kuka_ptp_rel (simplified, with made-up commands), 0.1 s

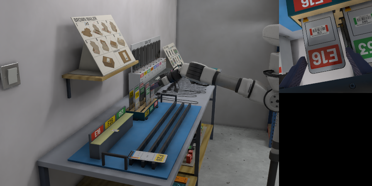R joints 26 104 107 76 134 70 86, 702 -618 150, 79 -35 -50, 40 91 0, 81. Torso joints 579. Camera 894 1137 632, -6 -96 -28, -100 6 -1

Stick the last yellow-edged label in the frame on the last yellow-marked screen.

GRIP(86.1)
